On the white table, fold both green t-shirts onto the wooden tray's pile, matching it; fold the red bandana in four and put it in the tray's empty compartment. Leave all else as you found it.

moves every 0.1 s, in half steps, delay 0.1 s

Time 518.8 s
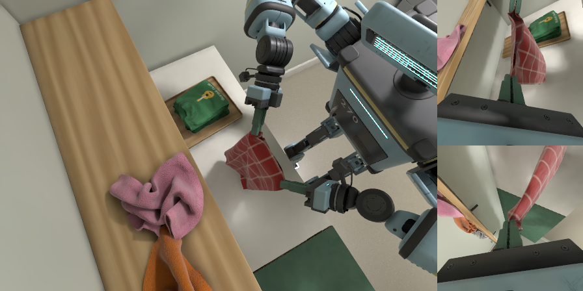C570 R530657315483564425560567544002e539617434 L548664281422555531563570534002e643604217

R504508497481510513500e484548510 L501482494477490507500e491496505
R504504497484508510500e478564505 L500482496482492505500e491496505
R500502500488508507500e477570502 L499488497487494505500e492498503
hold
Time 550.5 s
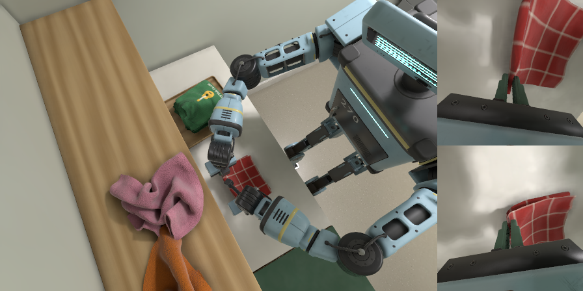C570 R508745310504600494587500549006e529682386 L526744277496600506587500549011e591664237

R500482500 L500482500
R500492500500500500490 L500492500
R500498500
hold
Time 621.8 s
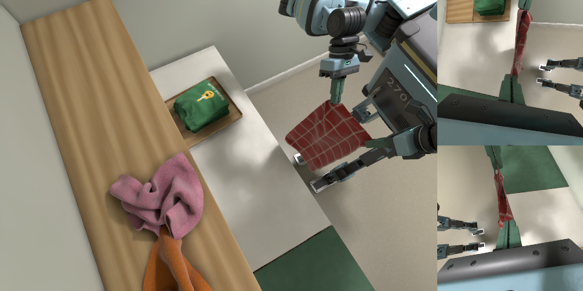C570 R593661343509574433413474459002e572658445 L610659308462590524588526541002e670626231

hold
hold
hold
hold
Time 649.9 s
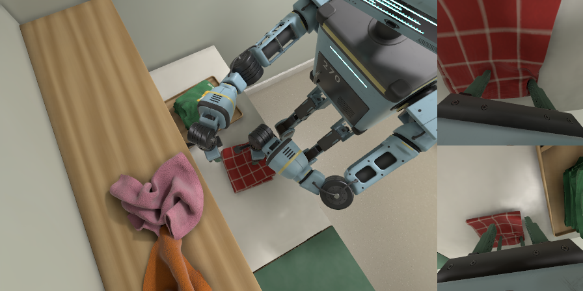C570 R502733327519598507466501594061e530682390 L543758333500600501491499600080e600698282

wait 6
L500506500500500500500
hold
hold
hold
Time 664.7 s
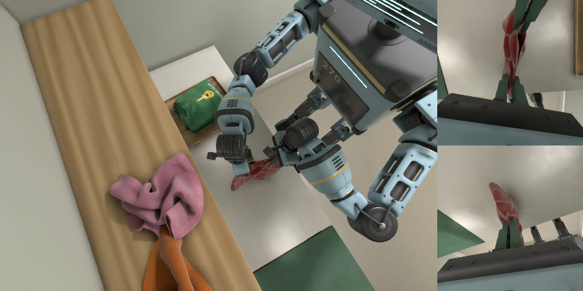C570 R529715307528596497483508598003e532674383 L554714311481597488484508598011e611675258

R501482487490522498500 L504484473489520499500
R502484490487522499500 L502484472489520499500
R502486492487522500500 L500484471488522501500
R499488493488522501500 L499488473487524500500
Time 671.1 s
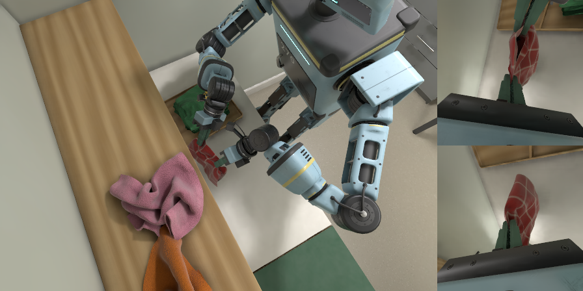C570 R488707327466575443564562544003e497697427 L503705306437576483565563544004e593664262

hold
hold
hold
hold
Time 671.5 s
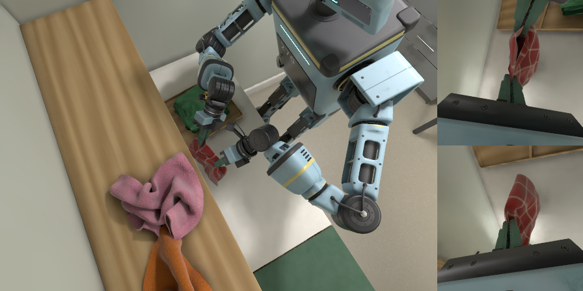C570 R488707327466575443564562544003e497697427 L503705306437576483565563544004e593664262

hold
hold
R490500498498500504500 L490500498498500504500
R478500496495500506500 L478500496496500505500
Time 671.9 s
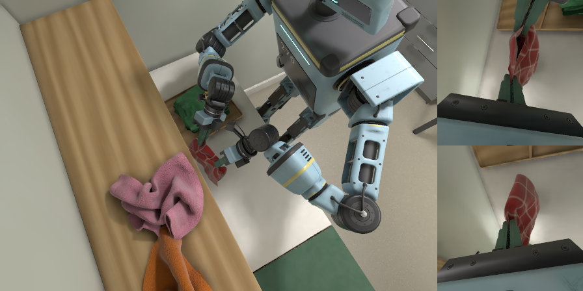C570 R488707326466575443564563544003e497697427 L503705306437576483564563544004e593664262

R465502495494500508500 L467502495494500508500
R457502493493500510500 L459502494493500510500
R452502495492500512500 L452504493492500512500
R446500497491500514500 L446502497491500514500
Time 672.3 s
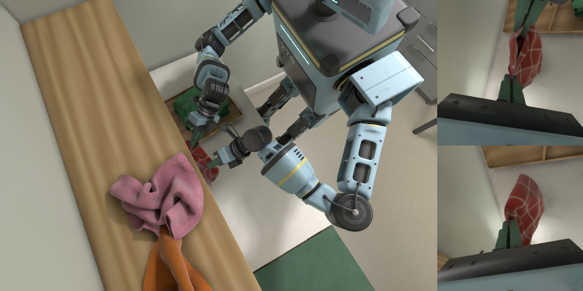C570 R480707325461570440560569541003e496697429 L495706305433571480560569541004e590666264

R445502499492502512500 L447502499492500512500
R446502501490502511500 L448502502492500512500
R449502505493500510500 L450502503493500510500
R450502507494500508500e489494519 L451502506494500508500
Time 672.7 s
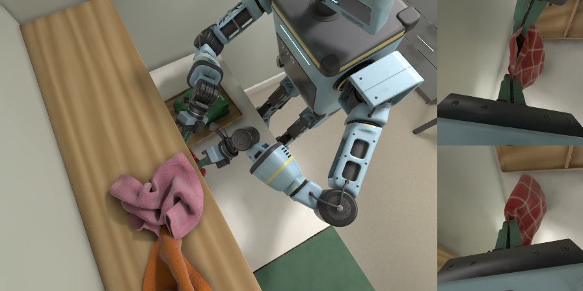C570 R469707325455563436554576537003e495697433 L484706305427564476554576536004e583669267

R451500510495500506500 L451500510497500507500
R453502515496500505500 L453504515497500505500e462502520
R453502520496502505500 L453502520497502505500
R453502524497502505500 L454502523496502505500
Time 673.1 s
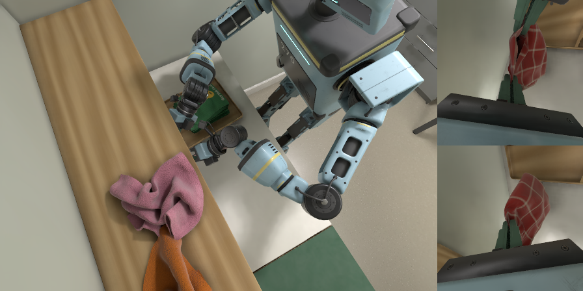C570 R458708328453559435550579535003e493696437 L473707307424560474551579534004e575671271

R455502525497500505500 L453502524496500505500
R451502528496500505500 L453502529498500504500
R452504531496502503500 L452502531498500504500
R452502531498502504500e489492528 L453502529498502504500
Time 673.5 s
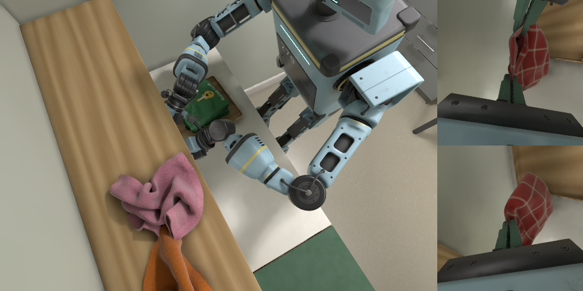C570 R448708334450556434548582532003e491696443 L463707313422557474549581532004e566672277

R453502529e488488525 L453502529498502504500
R451502528498500504500e491490524 L452502526498500504500
R451502525496502503500e492492521 L451502525498500504500
R451502524496502503500 L451504524498502504500
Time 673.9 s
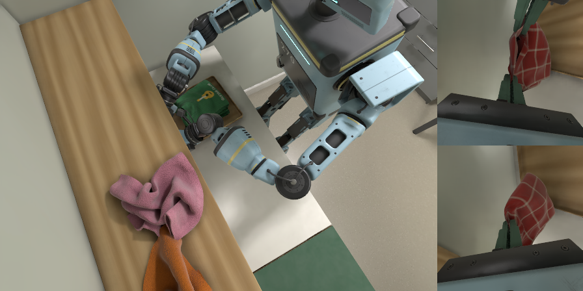C570 R438709340449554433546583531003e489694448 L453708319421555473547583531004e558673285

R452502522 L452504522498502504500
R450502521498502504500 L451502519
R449504518498502504500 L449502518498502504500
R449504518498502504500 L449504518
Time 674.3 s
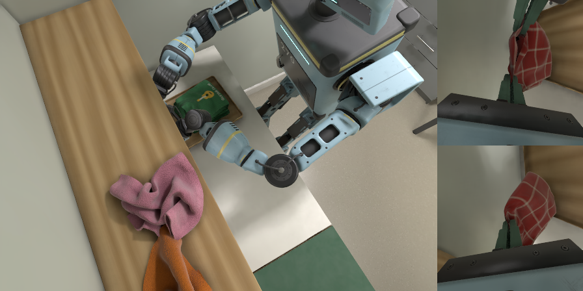C570 R428710344447552433545584529003e488692451 L442709323419553473545584529004e550674293

R448502517 L449506518
R448504516499502502500 L448504516499502502500
R449506514 L449506514
R453508511 L453508511499500502500e470484550
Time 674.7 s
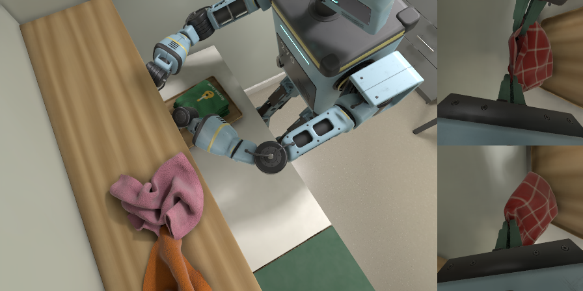C570 R416711348446551433544585528003e486690450 L431710327418551474545585528004e544674303

R456506508499500502500 L456510508e472476546
R463508504 L463508504e475478544
R472512502 L474512503e483488536
R480504500 L479504501e489490528
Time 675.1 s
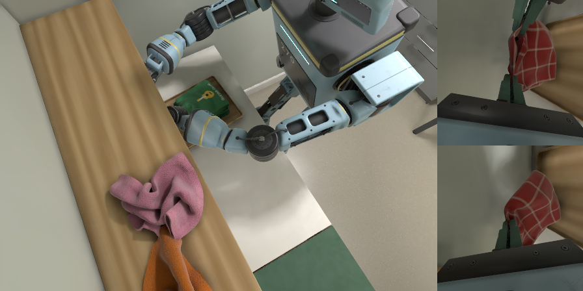C570 R408712349445550433544585528003e485687447 L422712328418551474544585528004e538670313

R491506500
hold
hold
R500498500
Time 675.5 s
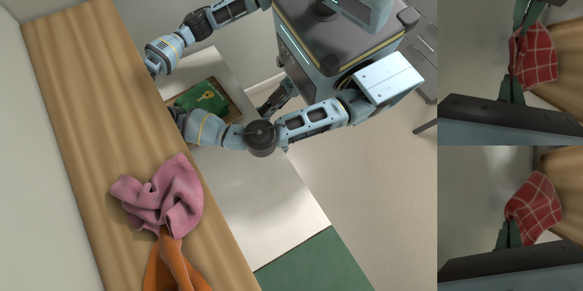C570 R406713349445550433544585528003e485686446 L420712328418551474544586528004e536669317

L500500500
hold
hold
hold
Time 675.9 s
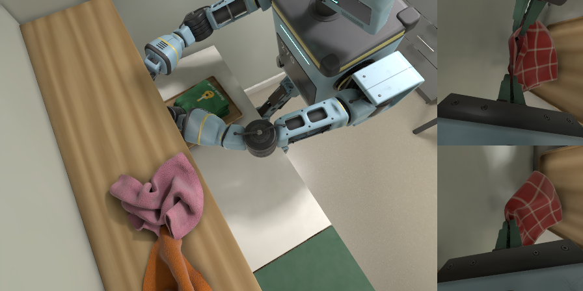C570 R406713349445550433544585528003e485686446 L420712328418551474544586528004e536669317

hold
hold
hold
hold
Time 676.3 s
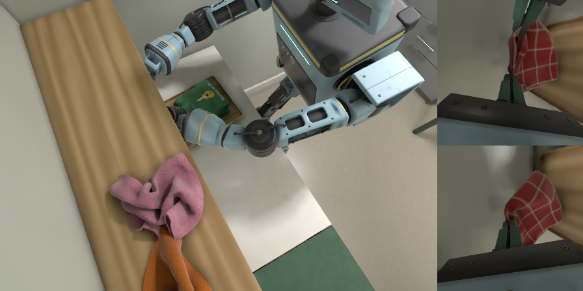C570 R406713349445550433544585528003e485686446 L420712328418551474544586528004e536669317

hold
hold
hold
hold
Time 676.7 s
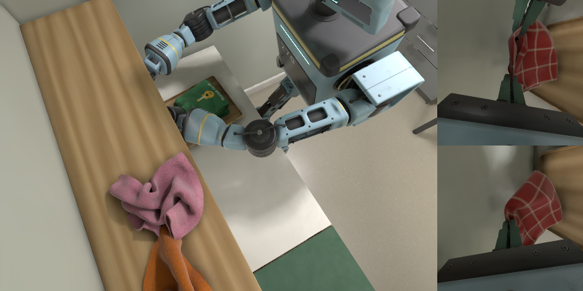C570 R406713349445550433544585528003e485686446 L420712328418551474544586528004e536669317

hold
hold
R511496496 L511496496
R523494493497500501500 L523494493499500502500
R536490490497498501500 L536490488499498502500
